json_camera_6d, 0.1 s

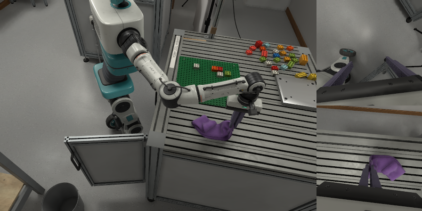R 340 88 935, -2 66 75, -97 -19 14, 6. L -200 -348 1776, -6 63 78, 68 -55 49, 128. Base. Camera 1790, 5 -63 -77
{"right": {"position": [0.340, 0.088, 0.935], "rotation": [-0.233, 0.729, -0.644, -0.972, -0.188, 0.139], "gripper": 0.006}, "left": {"position": [-0.200, -0.348, 1.776], "rotation": [-0.731, -0.556, 0.396, 0.681, -0.546, 0.488], "gripper": 0.128}, "base": [0.000, 0.000, 0.000]}

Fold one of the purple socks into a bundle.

{"right": {"position": [0.309, 0.066, 0.932], "rotation": [-0.315, 0.698, -0.643, -0.947, -0.189, 0.259], "gripper": 0.005}, "left": {"position": [-0.200, -0.348, 1.777], "rotation": [-0.731, -0.556, 0.396, 0.681, -0.546, 0.488], "gripper": 0.128}, "base": [0.000, 0.000, 0.000]}
